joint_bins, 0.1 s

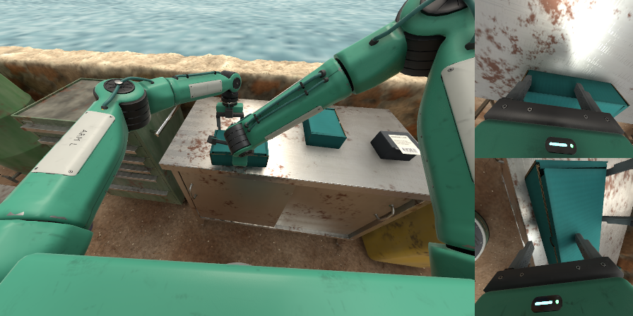R joints 119 5 -129 113 71 -56 25, 553 12 970, 51 -1 -86, 86 -1 51, 87. L joints 94 9 -106 53 110 -89 41, 715 66 963, -20 0 -98, -1 -100 0, 90. Torso joints 648. Base. Head 3 49. Camera 134 4 1436, 65 3 -76, 5 -100 0

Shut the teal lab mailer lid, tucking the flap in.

127 127 127 127 127 129 129 202 128 128 128 128 128 128 128 209 128 128 128 128 128 128
